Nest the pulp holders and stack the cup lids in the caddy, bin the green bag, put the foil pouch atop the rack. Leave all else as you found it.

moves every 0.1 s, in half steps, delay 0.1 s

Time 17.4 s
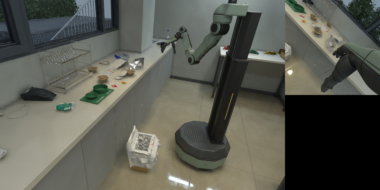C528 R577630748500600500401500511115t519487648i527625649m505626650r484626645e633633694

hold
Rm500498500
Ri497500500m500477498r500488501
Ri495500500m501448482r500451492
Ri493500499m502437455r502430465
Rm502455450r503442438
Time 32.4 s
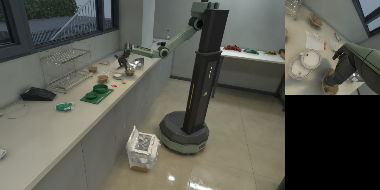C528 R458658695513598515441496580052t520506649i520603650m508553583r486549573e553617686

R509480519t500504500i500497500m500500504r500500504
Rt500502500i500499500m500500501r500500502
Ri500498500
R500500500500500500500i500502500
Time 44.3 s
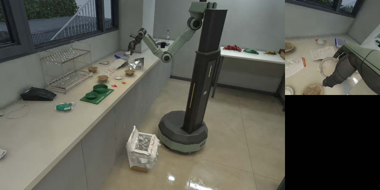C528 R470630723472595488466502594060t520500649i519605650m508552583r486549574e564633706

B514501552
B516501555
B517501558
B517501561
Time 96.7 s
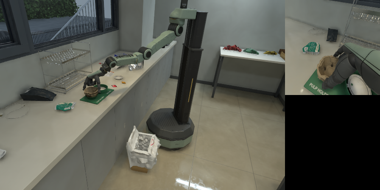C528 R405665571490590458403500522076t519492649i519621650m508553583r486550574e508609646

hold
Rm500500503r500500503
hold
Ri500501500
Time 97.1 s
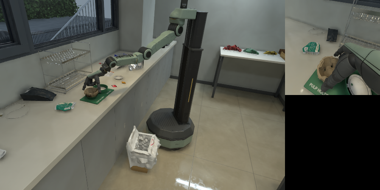C528 R405665571490590458403500522082t519487648i519624649m508552588r486548579e508609646

hold
Rm500500501
hold
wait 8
R501468503
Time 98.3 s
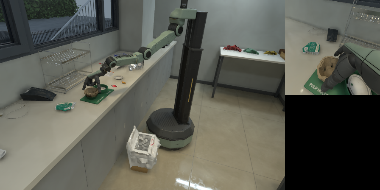C528 R405665571490590458403500522082t519487647i519625648m508553590r486549579e508609646

R500438509
R500438533498502499500
R501458557499504497500
R499468574
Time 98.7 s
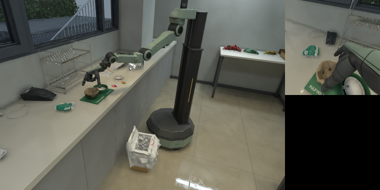C528 R405655574490590458403500523082t519487647i519625648m508553590r486549579e509613648

R499474590502504496500
R502482604502506496500
R501486606500504496500
R500490607501504494500
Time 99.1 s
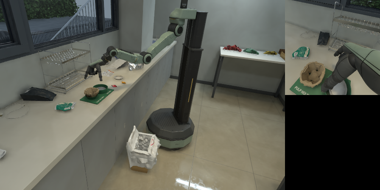C528 R405649593490590458404501527082t519487647i519625648m508553590r486549579e510624658

R500492607502506495500
R501496606502506496500
R501496606500504496500
R500496607500504496500
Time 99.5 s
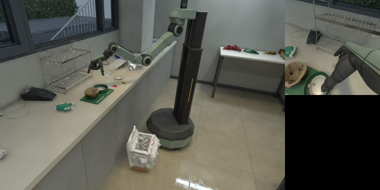C528 R405647617490591459405504531082t519487647i519625648m508553590r486549579e511632669

R500498607502506496500
R500500607502506495500
R501500606502504495500
R501500606502504496500
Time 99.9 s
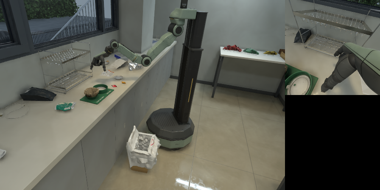C528 R405646641491591460406507535082t519487647i519625648m508553590r486549579e511636681

R501500606500506496500
R499500605500506496500
R501500606502506496500
R501500606502506496500
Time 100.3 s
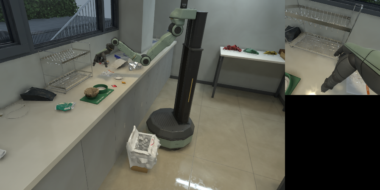C528 R405646665493591460408509538082t519487647i519625648m508553590r486549579e510639692

R501500606502504496500
R501500606502504496500
R501500606502506496500
R501500606502506496500
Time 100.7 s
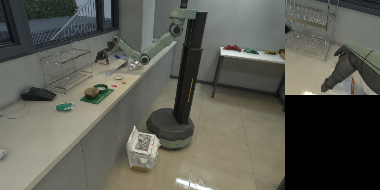C528 R405646689493592461410511542082t519487647i519625648m508553590r486549579e510639703

R500500603502506496500
R499500605502506496500
R501498606502504496500
R501500606502504496500
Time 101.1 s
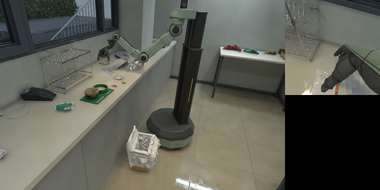C528 R404646712494592462412513546082t519487647i519625648m508553590r486549579e508637714

R502500604501506498500
R502500604501506498500
R501502606502506496500
R501502606502506496500
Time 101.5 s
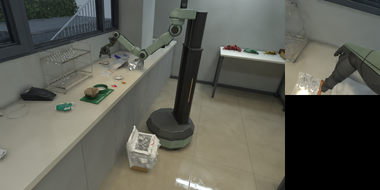C528 R404647739495593462414516549082t519487647i519625648m508553590r486549579e507631728

R501506606502506496500
R502506604501506498500
R502508604501506498500
R502510604502506496500
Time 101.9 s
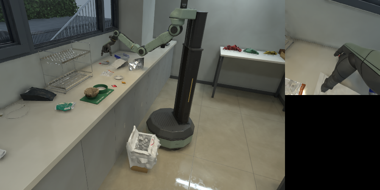C528 R404648760496593463417518552082t519487647i519625648m508553590r486549579e506626737

R499512605503506497500
R499514600503506499500
R500516592501506498500
R501516580
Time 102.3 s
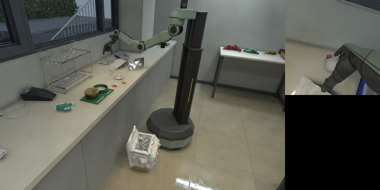C528 R404651783497593463419520556082t519487647i519625648m508553590r486549579e504616749

R502512560503504499500
R500508539
R497504521
R498502510
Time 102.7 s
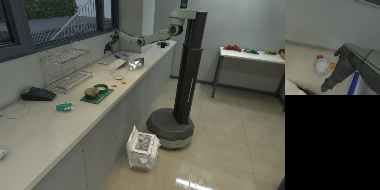C528 R404653797498593463421521558082t519487647i519625648m508553590r486549579e503606756

hold
hold
hold
hold
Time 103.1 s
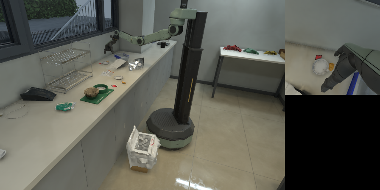C528 R404654799498593464421520558082t519487647i519625648m508553590r486549579e503605757

hold
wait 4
R489522486504500506500
R477544474509500515500
R468562464511500520500
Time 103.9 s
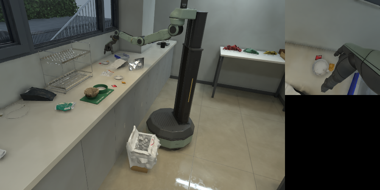C528 R403655798496594465421518558082t519487647i519625648m508553590r486549579e503607756

R464566462512502523500
R474566471508502517500
R486558483504500511500
R496550494
